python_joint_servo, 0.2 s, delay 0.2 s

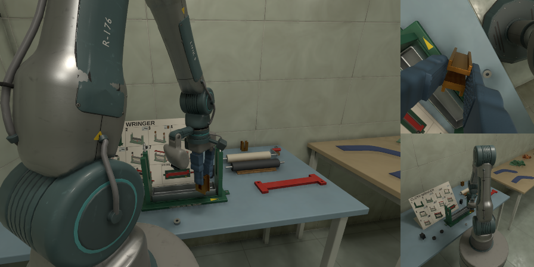R joints 22 13 138 -1 28 -76, 351 -131 152, 0 -1 -100, -81 58 0, 25. Torso joints 197. Base. Camera -156 -179 481, 94 8 -33, 8 -100 -2
arm.servo_j([0.384, 0.223, 2.417, -0.011, 0.496, -1.324])
arm.gripper.move(0.025)
torso.move(0.197)
base.move(0.000, 0.000, 0.000)

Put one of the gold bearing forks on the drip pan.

arm.servo_j([0.142, 0.050, 2.407, 0.004, 0.689, -0.825])
arm.gripper.move(0.001)
